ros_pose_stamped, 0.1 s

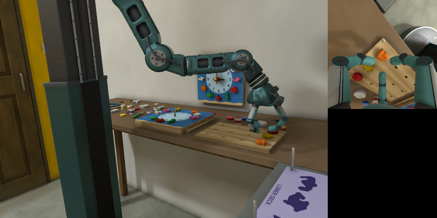R 541 82 58, 0 0 -100, -100 4 0, 38, tips 0 -28 136, 24 14 137, -23 14 136. Base. Camera 524 -734 325, -36 90 -22, 93 36 -6
pose: {position: {x: 0.5411, y: 0.0824, z: 0.0583}, orientation: {x: 0.692, y: -0.722, z: -0.002, w: 0.001}}
gripper: {position: 0.0382}
thumb: {thumb_x: 0.0000, thumb_y: -0.0277, thumb_z: 0.1362}
index: {index_x: 0.0237, index_y: 0.0137, index_z: 0.1369}
middle: {middle_x: -0.0235, middle_y: 0.0135, middle_z: 0.1360}
base: {forward: 0.0000, left: 0.0000, turn_left: 0.000}

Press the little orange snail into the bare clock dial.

pose: {position: {x: 0.5412, y: 0.0824, z: 0.0422}, orientation: {x: 0.692, y: -0.722, z: 0.001, w: -0.001}}
gripper: {position: 0.0379}
thumb: {thumb_x: 0.0000, thumb_y: -0.0276, thumb_z: 0.1362}
index: {index_x: 0.0235, index_y: 0.0138, index_z: 0.1370}
middle: {middle_x: -0.0229, middle_y: 0.0132, middle_z: 0.1361}
